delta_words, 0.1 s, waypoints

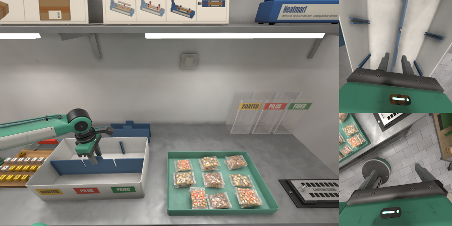R 533 310 46, 5 99 14, 96 -1 -29, 110. L -326 511 392, 0 100 0, 3 0 -100, 36. Base. Head 17 34. Camera 1439, 0 57 82, 100 0 0

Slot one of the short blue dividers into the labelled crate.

R right 0 L up 20 away 1 tipaway 0 B500500499 E499500
